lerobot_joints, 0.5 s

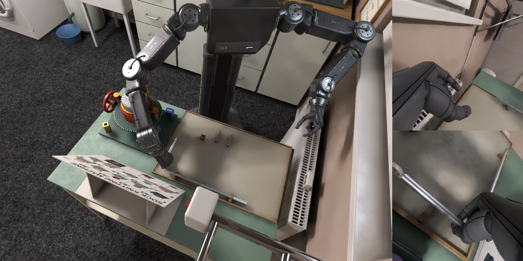R joints 39 51 -48 75 78 -67 -53, 508 -347 28, -14 -26 -96, 44 85 -29, 0, tips 9 39 102, 15 43 103, 5 37 55, -8 34 50, -17 33 45. L joints 60 79 -84 126 11 -28 137, 501 215 222, 34 -74 -57, -91 -42 0, 18, tips 13 -18 105, 13 -61 105, 5 -36 62, -8 -34 56, -18 -33 50. Torso joints 711. Base. Camera 974 -275 981, -55 8 -83, 8 100 4
{"right_j1.pos": 38.6, "right_j2.pos": 51.2, "right_j3.pos": -48.4, "right_j4.pos": 74.6, "right_j5.pos": 78.0, "right_j6.pos": -67.3, "right_j7.pos": -52.6, "right_grip.pos": 0, "right_thumb_x.pos": 9.3, "right_thumb_y.pos": 39.1, "right_thumb_z.pos": 101.5, "right_index_x.pos": 14.8, "right_index_y.pos": 43.0, "right_index_z.pos": 103.0, "right_middle_x.pos": 5.3, "right_middle_y.pos": 36.6, "right_middle_z.pos": 55.4, "right_ring_x.pos": -7.9, "right_ring_y.pos": 33.8, "right_ring_z.pos": 50.3, "right_little_x.pos": -17.5, "right_little_y.pos": 32.9, "right_little_z.pos": 45.5, "left_j1.pos": 59.7, "left_j2.pos": 79.0, "left_j3.pos": -83.6, "left_j4.pos": 126.5, "left_j5.pos": 11.2, "left_j6.pos": -27.7, "left_j7.pos": 136.8, "left_grip.pos": 22, "left_thumb_x.pos": 12.6, "left_thumb_y.pos": -18.1, "left_thumb_z.pos": 104.6, "left_index_x.pos": 13.1, "left_index_y.pos": -60.7, "left_index_z.pos": 104.9, "left_middle_x.pos": 5.5, "left_middle_y.pos": -36.4, "left_middle_z.pos": 62.3, "left_ring_x.pos": -8.2, "left_ring_y.pos": -33.8, "left_ring_z.pos": 56.0, "left_little_x.pos": -17.5, "left_little_y.pos": -33.0, "left_little_z.pos": 50.0, "t1.pos": 710.5, "forward.pos": 0.0, "left.pos": 0.0, "turn_left.pos": 0.0}

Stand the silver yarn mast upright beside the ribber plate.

{"right_j1.pos": 39.4, "right_j2.pos": 53.5, "right_j3.pos": -46.7, "right_j4.pos": 78.7, "right_j5.pos": 79.9, "right_j6.pos": -69.4, "right_j7.pos": -50.8, "right_grip.pos": 0, "right_thumb_x.pos": 16.8, "right_thumb_y.pos": 62.1, "right_thumb_z.pos": 88.2, "right_index_x.pos": 18.8, "right_index_y.pos": 21.0, "right_index_z.pos": 90.0, "right_middle_x.pos": 5.3, "right_middle_y.pos": 37.6, "right_middle_z.pos": 52.6, "right_ring_x.pos": -8.9, "right_ring_y.pos": 34.8, "right_ring_z.pos": 48.1, "right_little_x.pos": -17.5, "right_little_y.pos": 33.9, "right_little_z.pos": 44.0, "left_j1.pos": 59.7, "left_j2.pos": 79.1, "left_j3.pos": -83.6, "left_j4.pos": 126.5, "left_j5.pos": 11.2, "left_j6.pos": -27.7, "left_j7.pos": 136.8, "left_grip.pos": 22, "left_thumb_x.pos": 12.8, "left_thumb_y.pos": -18.3, "left_thumb_z.pos": 104.6, "left_index_x.pos": 13.2, "left_index_y.pos": -60.7, "left_index_z.pos": 105.1, "left_middle_x.pos": 5.4, "left_middle_y.pos": -36.5, "left_middle_z.pos": 61.7, "left_ring_x.pos": -8.3, "left_ring_y.pos": -33.6, "left_ring_z.pos": 55.6, "left_little_x.pos": -17.7, "left_little_y.pos": -33.0, "left_little_z.pos": 49.6, "t1.pos": 710.5, "forward.pos": 0.0, "left.pos": 0.2, "turn_left.pos": 0.0}
